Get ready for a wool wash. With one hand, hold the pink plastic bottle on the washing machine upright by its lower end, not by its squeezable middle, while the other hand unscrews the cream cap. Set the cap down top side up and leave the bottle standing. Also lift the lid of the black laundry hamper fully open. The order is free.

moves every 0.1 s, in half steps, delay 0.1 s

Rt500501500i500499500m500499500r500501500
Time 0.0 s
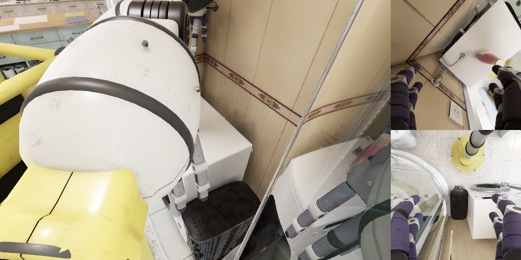C542 R488607339500600500454500589202t529383735i529616735m471616735r471384735e471544223 L502594524500600500474500403202t529617735i529383734m471383734r471617734e503512406

R497500492503502499500t500505500i500495500m500495500r500505500
R494500482509508499500
R490500461518516499500t500504500i500496500m500496500r500504500
R488502441528526496500t500499500i500501500m500501500r500499500
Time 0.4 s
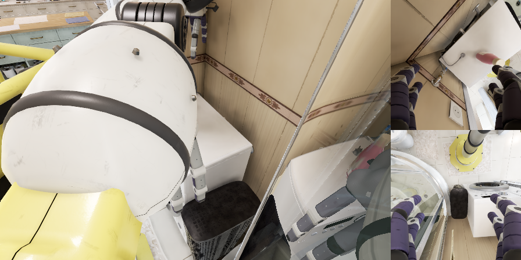C542 R487607336501600504457497590198t529388735i529611735m471611735r471389735e470544220 L502594525500600500474500403202t529617735i529383734m471383734r471617734e503512407

R485506431535532495500t500510503i500483504m500483504r500517504e464566353
R487512432537532494500t500504501i500492502m500492502r500508502e460602351
R492518432539532495500t500518504i500472505m500472505r500528505e447608357
R498528436539534495500t500501500i500499500m500499500r500501500
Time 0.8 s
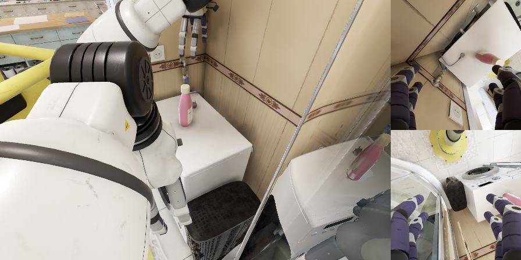C542 R485609324511595528478475594181t529395737i529601738m471601738r471399738e463558191 L502594524500600500474500403202t529617735i529383734m471383734r471617734e503512407

R503534441540536493500t500494498i500511497m500511497r500489497
R508550449541538489500
R520564458543538485500
R525578471542536483500r500496498
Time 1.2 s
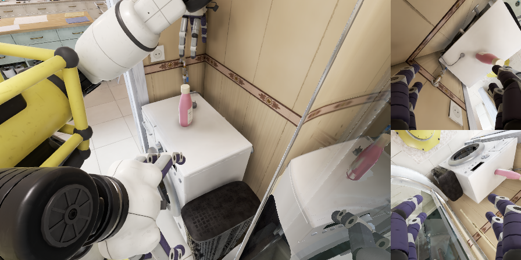C542 R487617313530581550501447585191t529391735i529607736m471607736r471393736e446579162 L502594524500600499474500403202t529617735i529383734m471383734r471617734e502512407

R528580486536532482500i500501499m500501499
R530582500529528482500
R533578509523522481500
R532580516517518481500
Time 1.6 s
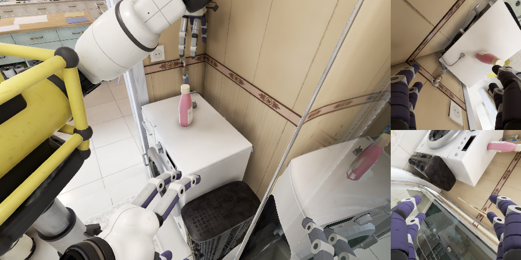C542 R495633311551562559510427568193t529390735i529609735m471609735r471391734e429605149 L502594524500600500474500403202t529617735i529383734m471383734r471617734e503512407

R533586520513518479500
R532586526511516479500
R534596534508514480500
R534602538506514476500e469638559
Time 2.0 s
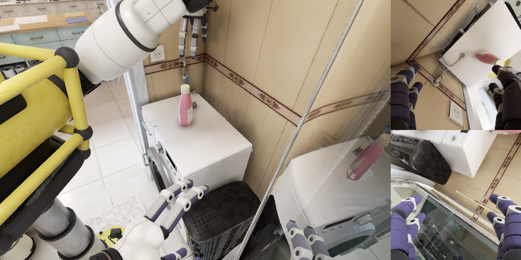C542 R503650316565548559506419559194t529390735i529609734m471609734r471391734e423631153 L502594524500600500474500403202t529617735i529383734m471383734r471617734e503512407

R533616546502514475500e464644572
R529616551496512472500e458638576
R523620553493508471500e451628581
R515626556488506471500e446618582
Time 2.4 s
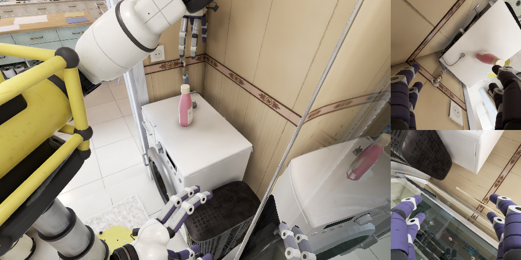C542 R510673325577535553496419559194t529390735i529609734m471609734r471391734e416659166 L502594524500600500474500403202t529617735i529383734m471383734r471617734e503512407

R505624554483506469500e447602580
R497628555476504468500e449592581
R483624551473502467500e448580573
R471628549467500465500e448570567
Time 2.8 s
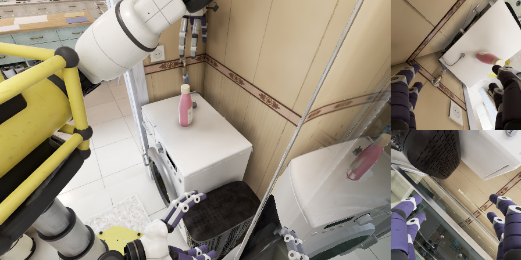C542 R512698336585522548479431570194t529390735i529609734m471609734r471391734e405680182 L502594524500600500474500403202t529617735i529383734m471383734r471617734e503512406

R456622542462498462500e449558559
R442618534459498463500e453546550
R428608526457496463500e458536539
R421596517456496464500e464528528
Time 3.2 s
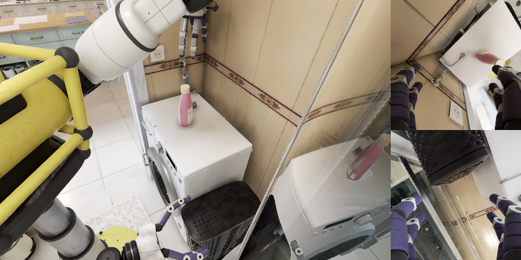C542 R502723344589509545462462584194t529390735i529609734m471609734r471391734e394693194 L502594524500600500474500403202t529617735i529383734m471383734r471617734e503512406

R424578510463498469500e470520520
R434556503469498476500
R455536499480498485500
R475522498488498493500
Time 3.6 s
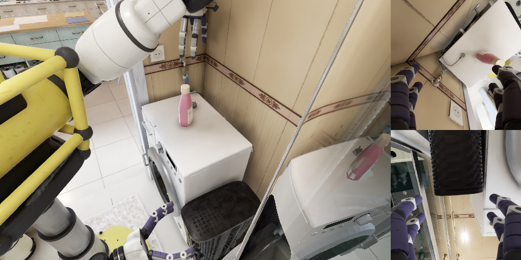C542 R486737346589500545455496589194t529390735i529609734m471609734r471391734e387698199 L502594524500600500474500403202t529617735i529383734m471383734r471617734e503512406

R489510500494500498500
hold
hold
hold
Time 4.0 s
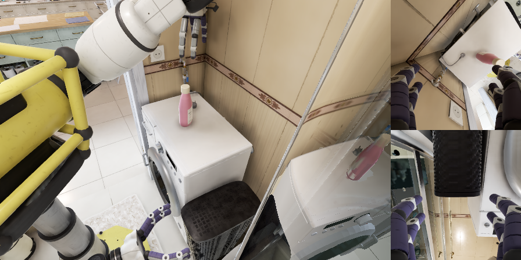C542 R484739346589500545455500589194t529390735i529609734m471609734r471391734e385698199 L502594524500600500474500403202t529617735i529383734m471383734r471617734e503512406

hold
hold
R509500504
R518500510
R532500518
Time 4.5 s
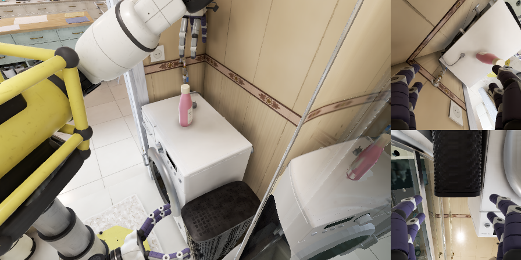C542 R485739346589500545455500589194t529390735i529609734m471609734r471391734e386698200 L502594524500600500474500403202t529617735i529383734m471383734r471617734e503512406

R540500523
R548498526
R546500524e532500526
R540498519e529498523
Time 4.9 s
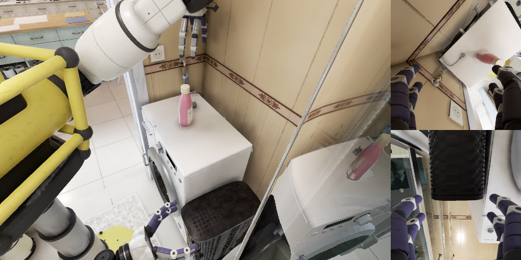C542 R493739350589499545455500589194t529390735i529609734m471609734r471391734e390699205 L502594524500600500474500403202t529617735i529383734m471383734r471617734e503512406

R533500514e521498517
R520500510499500502500e512500512
R513500505
hold
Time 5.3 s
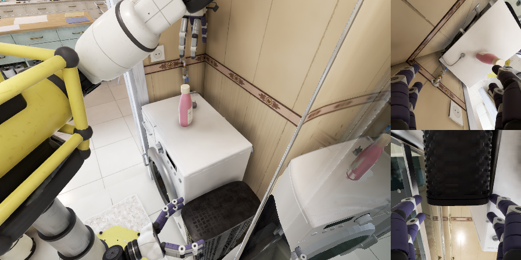C542 R500739354589499545455500589194t529390735i529609734m471609734r471391734e395699209 L502594524500600500474500403202t529617735i529383734m471383734r471617734e503512406

hold
hold
Rt500512499i500488500m500488500r500512500
hold
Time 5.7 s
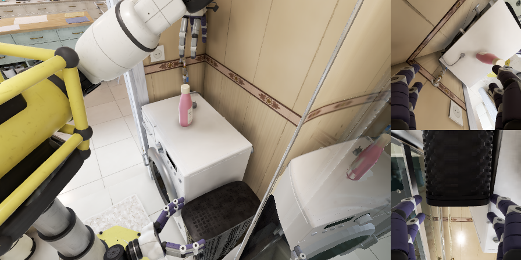C542 R501739354589500545455500589194t529390735i529609734m471609734r471391734e395699209 L502594524500600500474500403202t529617735i529383734m471383734r471617734e503512406

Rt500511500i500499500m500488500r500512500
Rt500503500i500505500m500488500r500512500
Rt500493501m500488500r500512500
Rt500494500i500498500m500496500r500504500
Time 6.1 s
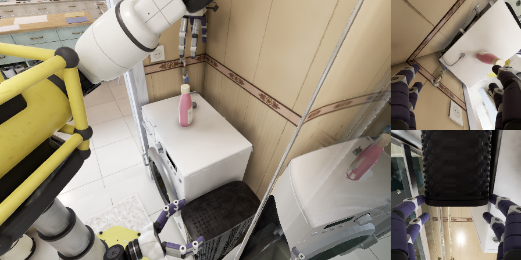C542 R500739354589500545455500589178t529402734i529606734m471595735r471405734e395699209 L502594524500600500474500403202t529617735i529383734m471383734r471617734e503512407

Rt500501501i500489502m500497501r500503501
Rt500510501i500484502m500494501r500507501
Rt500512501i500483502m500489501r500511501
Ri500485502
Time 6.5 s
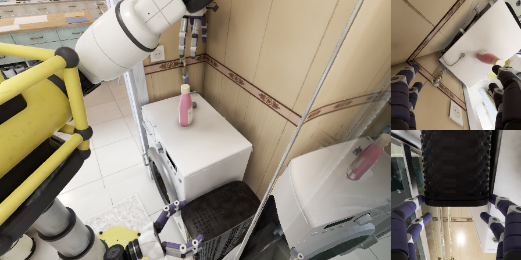C542 R500739354589500545455500589176t529400735i529602735m471587735r471413735e395699209 L502594524500600500474500403202t529617735i529383734m471383734r471617734e503512407

Rt500510501i500484502m500493500r500507500
hold
hold
hold
